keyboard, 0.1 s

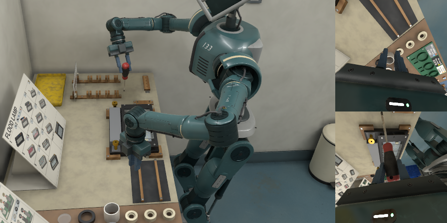R -138 897 1537, 28 83 -48, 91 -7 41, 33. L -53 945 964, 0 100 1, 70 1 -72, 20. Base. Camera 1124, 4 59 81, 100 -7 0

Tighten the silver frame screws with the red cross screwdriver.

R> a2 r3 s12 k5 q1 l1 x12
